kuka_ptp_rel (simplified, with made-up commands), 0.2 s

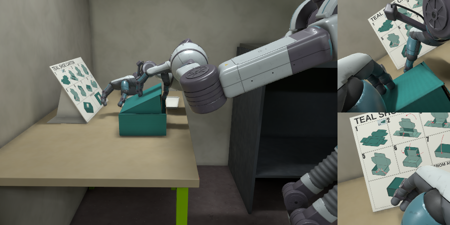R joints 72 23 -29 71 53 -50 40, 975 -123 866, 13 69 -71, 98 -19 0, 70, tips 21 13 153, 30 103 155, 6 103 155. L joints 93 15 -75 101 19 -101 85, 766 -101 922, 18 4 -98, -95 -24 -18, 89, tips 21 -4 153, 30 -112 154, 6 -114 154. Torso joints 433. Base. Camera 441 1115 1217, 19 -94 -29, -98 -20 1

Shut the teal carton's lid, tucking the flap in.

R: GRIP(74.0)
L: PTP_REL {A1 0.03, A2 0.12, A3 -0.23, A4 0.23, A5 -0.12, A6 0.09, A7 0.27}
L: GRIP(73.6)
